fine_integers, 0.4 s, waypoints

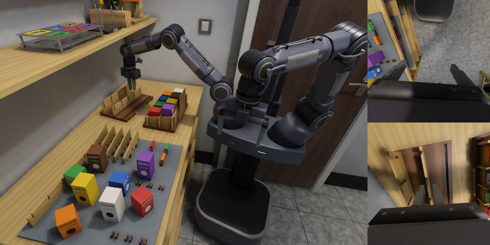R 76 -751 109, -1 0 -100, -1 100 0, 18. L 444 -33 268, 0 0 -100, 0 100 0, 110. Base. Camera 974 20 655, -75 -34 -57, -45 89 5
7638,-75055,10894,208,-31283,23,1839,44444,-3325,26757,-2,-31398,-26,11000,0,0,0

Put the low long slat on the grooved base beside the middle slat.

16077,-70968,11119,-6358,-30098,-232,2788,44442,-3335,26757,-3,-31404,-29,11000,-6,3,-1
